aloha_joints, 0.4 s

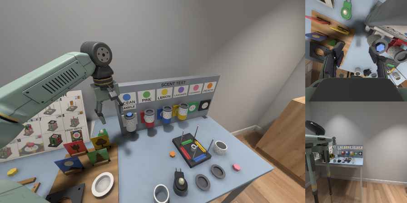R joints -62 112 60 102 62 111 105, 638 32 222, 3 1 -100, 39 -92 1, 72. Torso joints 545. Base. Camera 241 -28 499, 82 -27 -51, -31 -95 0
[-1.074, 1.960, 1.045, 1.785, 1.075, 1.939, 1.834, 0.60, 0.545, 0.000, 0.000, 0.000]

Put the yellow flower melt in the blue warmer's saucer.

[-1.276, 1.928, 1.119, 1.759, 1.132, 1.908, 1.938, 0.60, 0.545, 0.000, 0.000, 0.000]
